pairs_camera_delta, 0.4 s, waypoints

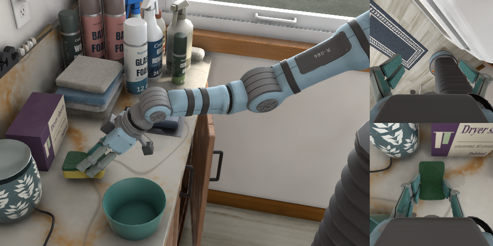R -224 87 950, -70 55 46, 5 -61 79, 50. L 217 374 410, -5 79 61, -56 -53 64, 120. Camera 717, 6 -79 -61

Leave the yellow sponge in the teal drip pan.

R: position x=+51 y=-12 z=-69 rotation rx=+0.3 ry=-1.3 rz=-7.3 grip=-1 | L: position x=+1 y=+0 z=+0 rotation rx=+0.0 ry=-0.1 rz=+0.1
